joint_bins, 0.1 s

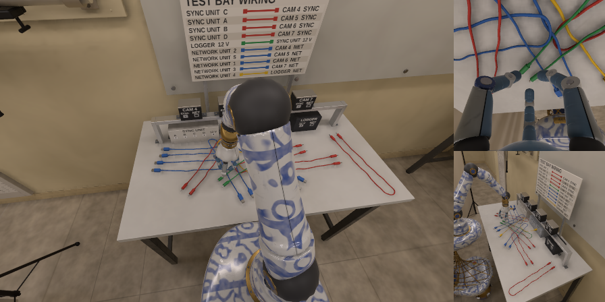R joints -21 29 -16 113 21 45 128, 461 86 869, -7 12 -99, -73 -68 -3, 33, tips 0 -24 147, 21 12 147, -21 13 147. Torso joints 504. Base. Head -8 50. Camera 16 141 1524, 64 -9 -77, -14 -99 0

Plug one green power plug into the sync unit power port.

128 128 128 128 128 128 128 59 128 128 128 128 128 128 128 128 128 128 128 128 128 128 128
